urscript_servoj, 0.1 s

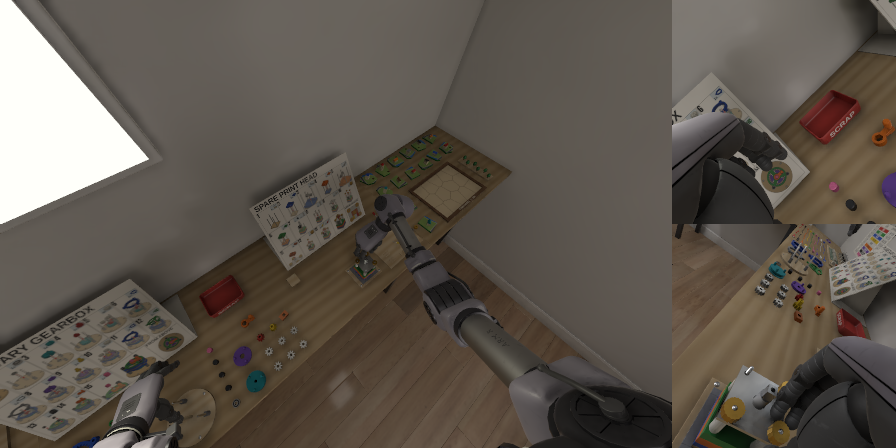R joints 28 16 63 51 -98 -98, 500 -311 103, 0 1 -100, -6 100 1, 21, tips 15 29 124, 22 64 125, 5 65 125, -11 40 64, -27 38 58. L joints -19 19 133 11 -76 13, 369 319 220, 0 0 -100, -100 0 0, 96, tips 15 12 123, 26 -105 124, 5 -106 125, -16 -106 122, -40 -102 103. Torso joints 711. Base. Head -28 58. Camera 221 -32 910, 47 -25 -85, -47 -88 0
servoj([0.4831, 0.2836, 1.1037, 0.8961, -1.7077, -1.7021]) # right
rq_move(199) # right
set_thumb([0.015, 0.029, 0.124]) # right
set_index([0.022, 0.064, 0.125]) # right
set_middle([0.005, 0.065, 0.125]) # right
set_ring([-0.011, 0.040, 0.064]) # right
set_little([-0.027, 0.038, 0.058]) # right
servoj([-0.3318, 0.3340, 2.3270, 0.1896, -1.3275, 0.2338]) # left
rq_move(0) # left
set_thumb([0.015, 0.012, 0.123]) # left
set_index([0.026, -0.105, 0.124]) # left
set_middle([0.005, -0.106, 0.125]) # left
set_ring([-0.016, -0.106, 0.122]) # left
set_little([-0.040, -0.102, 0.103]) # left
set_torso([0.711])
set_base([0.000, 0.000, 0.0000])
set_head([-0.4879, 1.0125])

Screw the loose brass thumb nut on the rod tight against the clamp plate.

servoj([0.4849, 0.2826, 1.1033, 0.8935, -1.7087, -1.6979]) # right
rq_move(198) # right
set_index([0.022, 0.065, 0.125]) # right
set_ring([-0.011, 0.040, 0.066]) # right
set_little([-0.027, 0.038, 0.059]) # right
set_base([0.000, 0.000, 0.0001])
